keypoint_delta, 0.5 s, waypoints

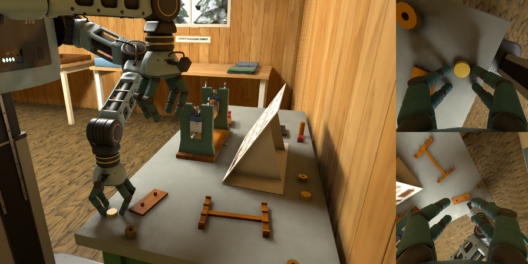R -78 180 600, 0 100 1, -74 1 -67, 40, tips 18 -28 131, 19 28 131, -19 28 131, -19 -28 131. L -230 467 642, 0 100 0, -100 0 3, 36, tips 18 25 131, 19 -27 131, -19 -26 131, -19 27 131. Base. Camera 481, 0 36 93, 100 -1 0

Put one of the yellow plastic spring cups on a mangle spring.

R500500500504500503497500497i500501500m500500500r500500500 L500502500527499500473499501t500484497i500521495m500519496r500480495 B500500500
